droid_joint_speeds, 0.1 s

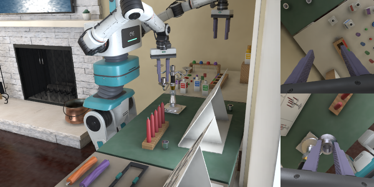R joints 123 11 -114 114 -64 64 149, 328 -10 1005, 0 0 -100, -86 -52 0, 30. L joints 122 50 -111 53 -76 106 -112, 520 480 1159, 0 0 -100, -92 39 0, 70. Torso joints 399. Base. Camera 857 -1291 1426, -44 83 -34, 89 45 -5

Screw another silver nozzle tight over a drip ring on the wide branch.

[0.00, 0.03, 0.00, 0.02, -0.01, -0.02, 0.00, 0.68, 0.01, 0.01, 0.00, 0.02, 0.00, 0.00, 0.01, 0.46, 0.000, 0.000, 0.000, 0.00]
